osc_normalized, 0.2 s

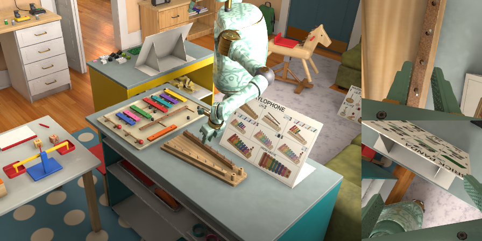R 327 -362 384, 41 -2 -91, -2 -100 1, 110. L 185 679 74, 24 -25 -94, -73 -68 -1, 28. Base. Camera 196 2119 1127, 6 -83 -55, -100 -8 0

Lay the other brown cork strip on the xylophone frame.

[0.000, 0.000, 0.000, 0.000, 0.000, 0.000, -1.00, 0.125, -0.140, 0.113, -0.002, -0.006, -0.120, 0.49, 0.000, 0.000, 0.000]
